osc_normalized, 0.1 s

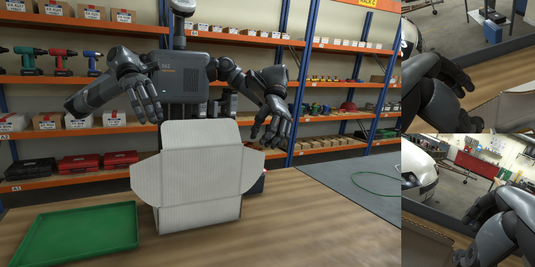R 627 -125 317, 31 33 -89, 93 7 35, 40, tips 17 19 124, 26 75 125, 6 75 125, -15 75 121. L 632 164 257, 5 -47 -88, -99 -11 0, 40, tips 17 -19 123, 26 -75 125, 6 -75 124, -15 -76 121. Base. Camera 1167 -126 439, -93 21 -29, 21 98 4

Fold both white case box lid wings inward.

[0.063, -0.063, -0.069, 0.055, 0.152, 0.024, 0.17, 0.000, 0.000, 0.000, 0.000, 0.000, 0.000, 0.000, 0.000, 0.000, 0.000, 0.000, 0.000, 0.000, 0.000, 0.000, 0.000, 0.000, 0.000, 0.16, 0.000, 0.000, 0.000, 0.000, 0.000, 0.000, 0.000, 0.000, 0.000, 0.000, 0.000, 0.000, 0.000, 0.000, 0.000]
